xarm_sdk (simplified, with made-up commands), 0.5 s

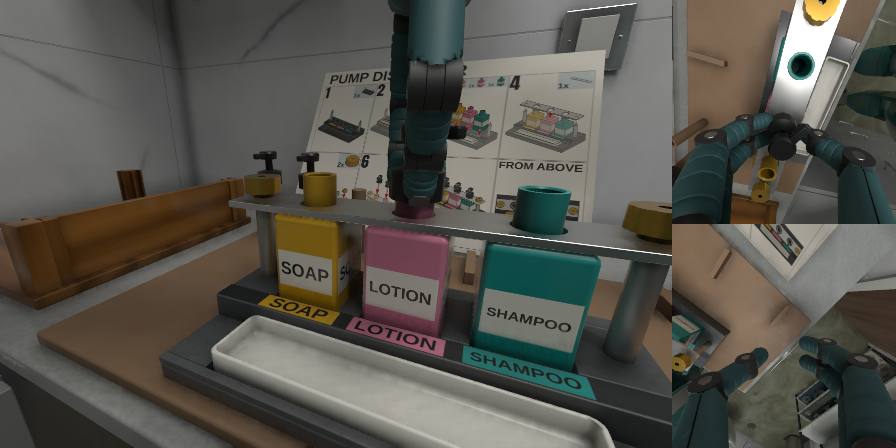R 456 -287 185, 1 0 -100, 41 -91 0, 33, tips 0 -26 145, 12 24 146, -12 24 147. L 391 -32 142, 0 0 -100, -99 13 0, 24, tips 0 21 145, 12 -20 146, -12 -20 146. Base. Head 4 17. Camera 201 6 167, 95 6 -30, 6 -100 0
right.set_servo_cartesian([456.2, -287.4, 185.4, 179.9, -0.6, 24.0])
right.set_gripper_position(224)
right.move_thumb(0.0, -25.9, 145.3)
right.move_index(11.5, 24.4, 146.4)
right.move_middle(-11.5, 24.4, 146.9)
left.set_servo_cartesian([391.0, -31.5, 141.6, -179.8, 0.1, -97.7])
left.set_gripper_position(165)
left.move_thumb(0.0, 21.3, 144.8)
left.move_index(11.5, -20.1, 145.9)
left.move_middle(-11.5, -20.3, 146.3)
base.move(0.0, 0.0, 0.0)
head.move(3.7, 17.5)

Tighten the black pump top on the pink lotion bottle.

right.set_servo_cartesian([455.8, -287.6, 185.6, 179.9, -0.7, 24.0])
right.set_gripper_position(223)
right.move_thumb(0.0, -26.1, 145.0)
right.move_index(11.5, 24.7, 146.3)
right.move_middle(-11.5, 23.7, 146.8)
left.set_servo_cartesian([390.2, -31.9, 140.4, -180.0, 0.1, -99.8])
left.set_gripper_position(204)
left.move_thumb(0.0, 25.0, 145.2)
left.move_index(11.5, -23.5, 146.1)
left.move_middle(-11.5, -24.0, 146.6)
